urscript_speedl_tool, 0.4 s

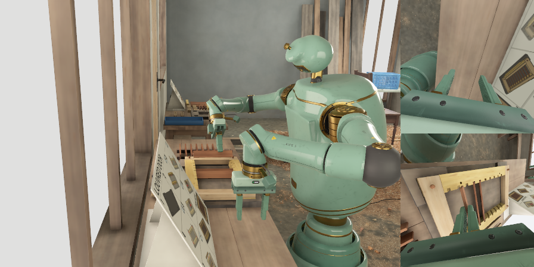R 92 460 1406, 7 78 -62, 10 -62 -78, 5. L 149 469 868, 0 100 0, -100 0 -7, 56. Base. Camera 553, 1 27 96, 100 -2 0

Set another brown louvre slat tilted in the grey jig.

speedl(in_tool([-0.003, 0.011, 0.054, -0.04, -0.04, 0.07]), a=5) # right
rq_move(255) # right
speedl(in_tool([0.000, 0.000, 0.000, 0.00, 0.00, 0.00]), a=5) # left
rq_move(126) # left
set_base([0.000, 0.000, 0.000])
